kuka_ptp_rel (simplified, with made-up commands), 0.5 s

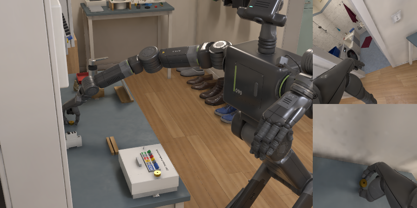R joints 72 56 -99 37 78 -35 42, 546 -662 15, 0 0 -100, 71 -71 0, 30, tips 15 24 124, 24 70 126, 6 69 125, -10 40 66, -21 39 60. L joints 95 74 -45 97 83 -104 19, 409 444 447, 0 0 -100, -100 0 0, 96, tips 15 12 123, 21 -106 124, 4 -106 125, -13 -107 122, -28 -104 102. Torso joints 315. Base. Camera 1104 1034 991, -47 -76 -45, -86 52 1

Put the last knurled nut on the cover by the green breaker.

R: GRIP(5.7)
R: SET_thumb({thumb_x 0.2, thumb_y 5.5, thumb_z -0.4})
R: SET_index({index_x 0.3, index_y -5.9, index_z -0.3})
R: SET_middle({middle_x 0.0, middle_y -3.9, middle_z 0.0})
